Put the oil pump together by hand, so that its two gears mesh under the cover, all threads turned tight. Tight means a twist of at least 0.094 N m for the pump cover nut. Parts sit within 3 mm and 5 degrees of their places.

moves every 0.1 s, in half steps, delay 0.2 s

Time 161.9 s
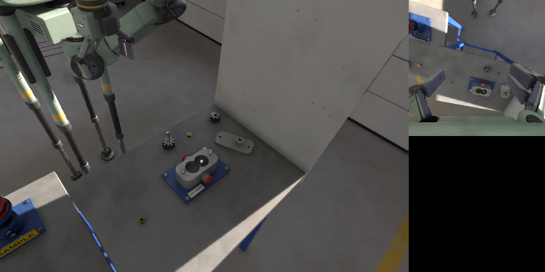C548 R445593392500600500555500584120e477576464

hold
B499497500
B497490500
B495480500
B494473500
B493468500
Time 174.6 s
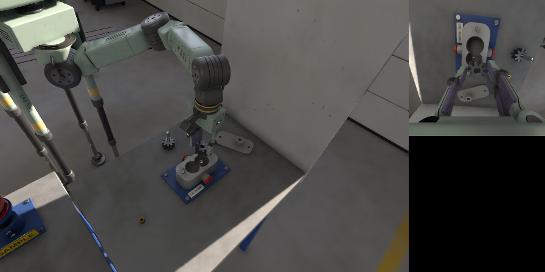C548 R510640365500600501426499567042e472594445

hold
hold
R500498500
hold
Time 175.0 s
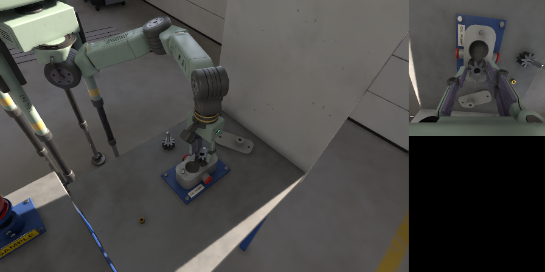C548 R510643364500600500426500567042e472595445

R500502500
R500506500
R500508502
R500508502
R500508500
R500508500
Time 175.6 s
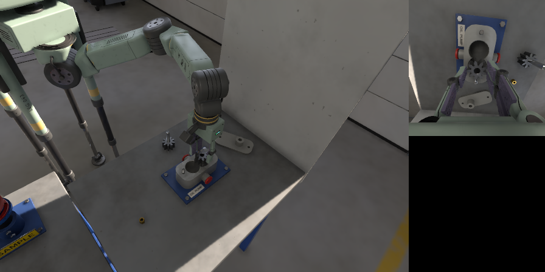C548 R510644365500600500426500567042e473596446

R500512500
R500516500
R500516500
R500514500
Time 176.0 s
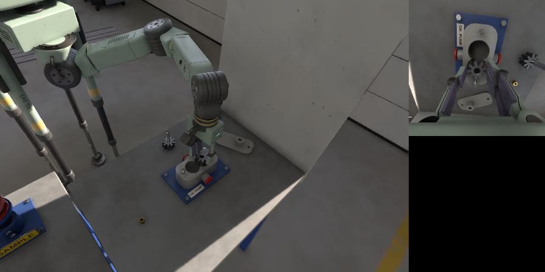C548 R510647364500600500426500567042e473598446

R500510500
R500506500
hold
hold
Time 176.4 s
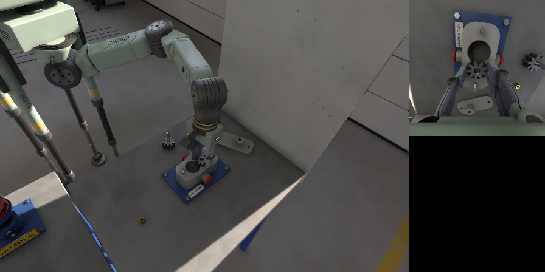C548 R510650364500600500426500567042e473599446

R500502500500500500510
R500502500500500500508
hold
hold
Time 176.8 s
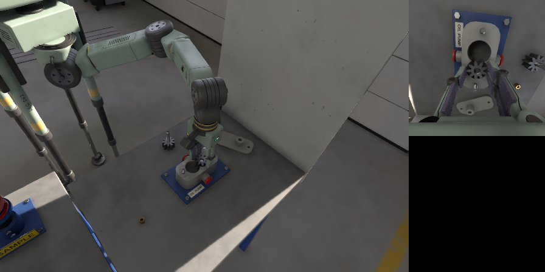C548 R510650364500600500426500567048e473599446

R498490500
R498472500
R495452505500494500500
R486440512500480500500
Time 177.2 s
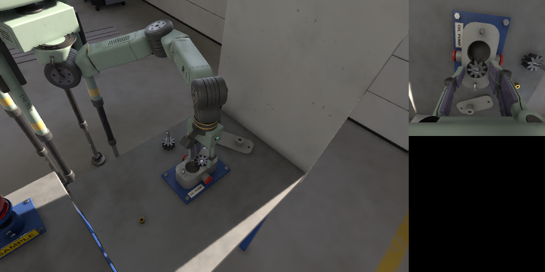C548 R510647364500600500426500567050e473598446

R468446529500466500478
R445462547500458500500
R431480560500452500500e480486576
R425492565500448502500e479496580
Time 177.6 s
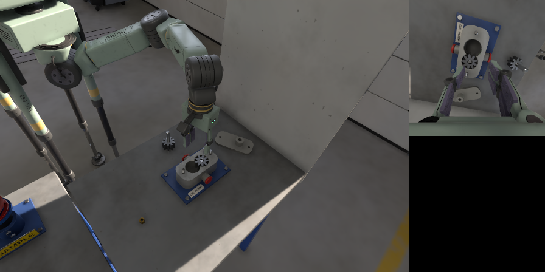C548 R503636371500600500413500549046e469590453

R427506563500450502500e474496577
R429518560500452502500e479514572
R443524550500458502500e485520559
R463528532500468502500e488514540
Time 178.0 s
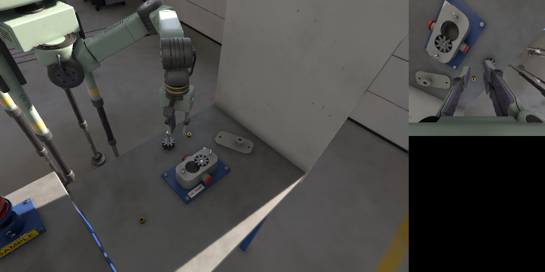C548 R487637384501600500401501513028e464590471

R480524515500480502500
R493514505
hold
hold
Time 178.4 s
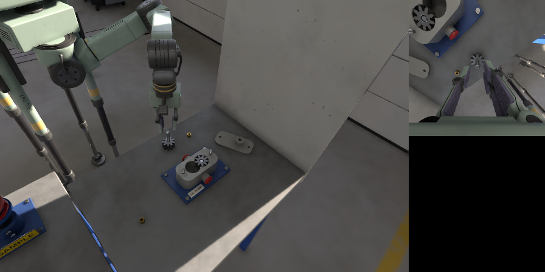C548 R481642389500600500400500496028e462592477

hold
R500516500
R500532500
R500536500
R500532500
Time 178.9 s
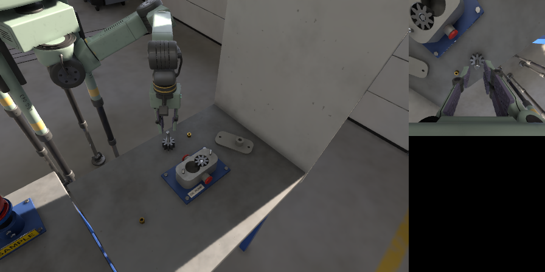C548 R481644389500600500400500497028e463594477

R500524500
R500518500
hold
R500502500
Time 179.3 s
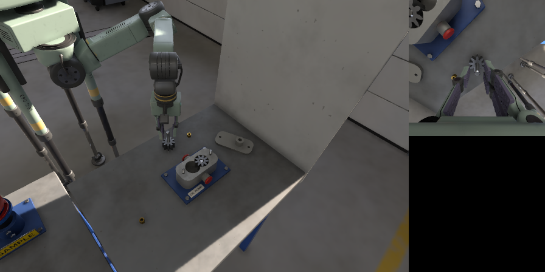C548 R481650389500600500400500497028e464596477

R500500500500500500472
hold
hold
hold
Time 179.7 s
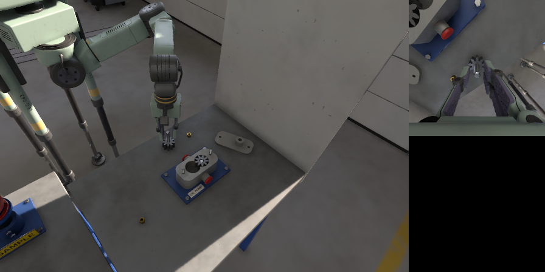C548 R481651389500600500400500497026e464596477

hold
hold
hold
hold
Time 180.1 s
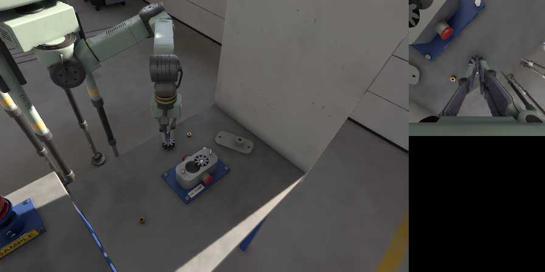C548 R481651389500600500400500497010e464596477

hold
hold
R503476495500496500500
R508454489500494500500
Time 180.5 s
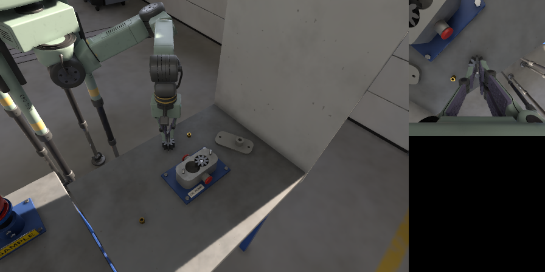C548 R481651389500600500400500497010e464596477

R525440466500490500500
R541440443500486500500
R553448427500484500500
R558458418500484498500
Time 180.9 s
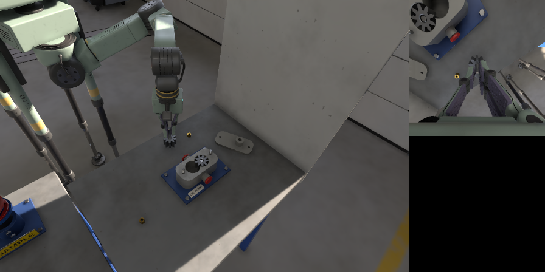C548 R485641384499600500400499491009e465591469

R560472417500484498500
R558484420500484498500
R545502438500486498500
R526516463499490496500
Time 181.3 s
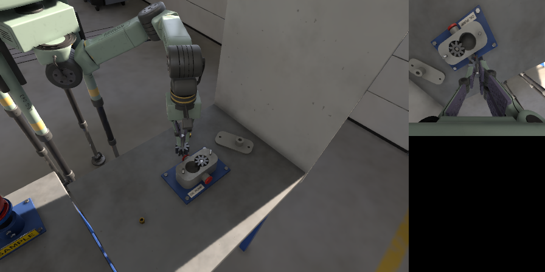C548 R498633366499600500402499478009e469589447

R514512484
hold
R500500500
hold
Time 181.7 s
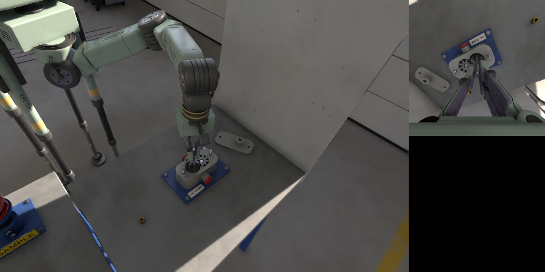C548 R503635358500600500404500473009e470590441

hold
R500502500500504500500
R500506500500508500500
R500508500
R500506500500502500500
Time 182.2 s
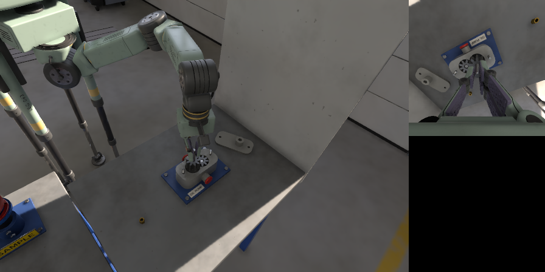C548 R503636358500600500403500475009e471590441

R500506500
R500510500
R500514502
R500516502
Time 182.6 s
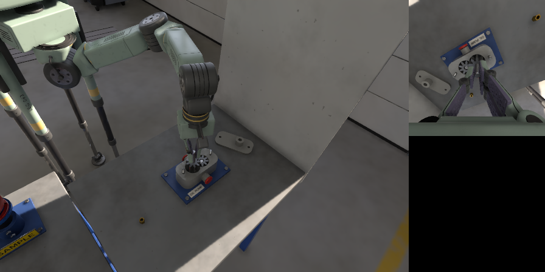C548 R503638358500600500403500476009e471591442

R500518500
R500520500
R500518500
R500512500
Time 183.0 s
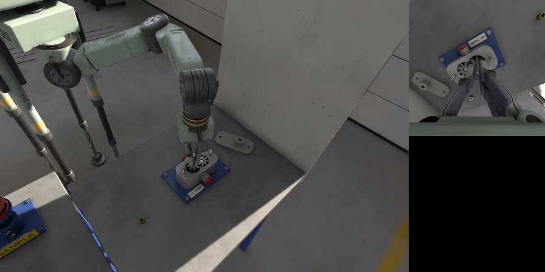C548 R503642358500600500403500476009e472593442

hold
hold
R500502500500500500510
hold
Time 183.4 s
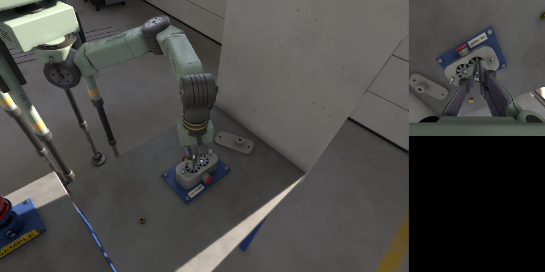C548 R503644359500600500403500476009e472594443

hold
hold
R498488500
R498470500
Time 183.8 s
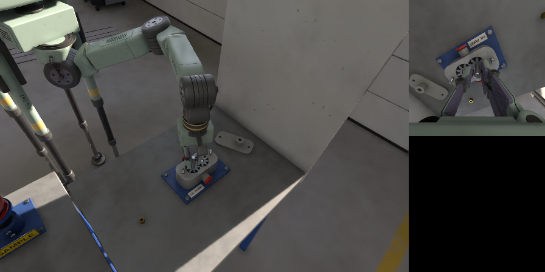C548 R503644359500600500403500476020e472594443

R505450503500496500500
R512440510500486500500
R529446530500476500540
R551470551500466502540
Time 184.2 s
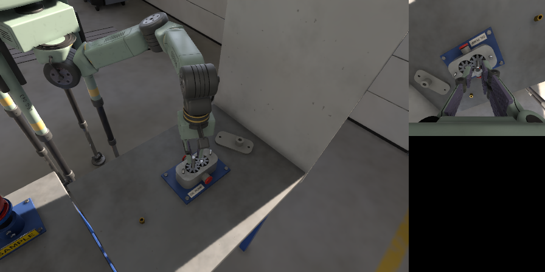C548 R504635360500600500404500472020e470590442

R565494566500460500540
R570512570500458500540
R568522568500458500540
R567532566500458500540
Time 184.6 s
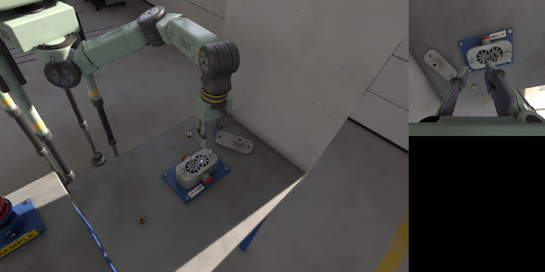C548 R517632373500600500416500446042e470589447

R563540563500460500500
R561548565502458500500
R556556558502460498500
R550562549500462498500
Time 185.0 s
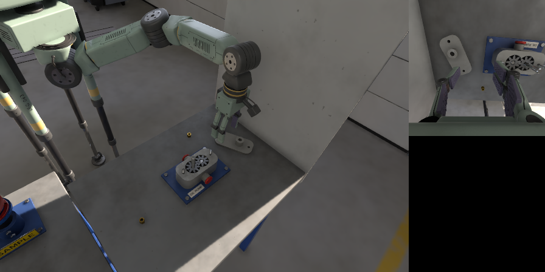C548 R532640387499600500437499422078e471594452

R536560537500466500500
R519550519500476498500
R507532507502486498500
R500512502
